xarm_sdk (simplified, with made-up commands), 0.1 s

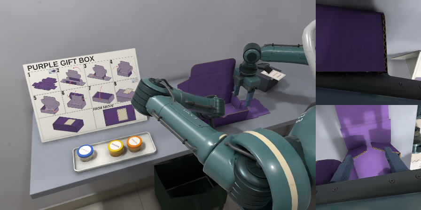R 524 -118 909, -1 0 -100, -100 -1 1, 71. L 547 108 867, 71 8 -70, 4 99 16, 18. Base. Camera -182 501 1569, 74 -26 -62, -34 -94 -1
right.set_servo_cartesian([523.6, -118.4, 909.5, 179.2, 0.1, -89.2])
right.set_gripper_position(545)
left.set_servo_cartesian([547.4, 107.9, 867.0, 167.3, 44.5, 168.5])
left.set_gripper_position(142)
base.move(0.0, 0.0, 0.0)

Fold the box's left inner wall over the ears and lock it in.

right.set_servo_cartesian([522.9, -119.0, 896.5, 178.8, -0.2, -88.7])
right.set_gripper_position(522)
left.set_servo_cartesian([550.2, 109.0, 867.8, 166.7, 45.5, 168.1])
left.set_gripper_position(166)
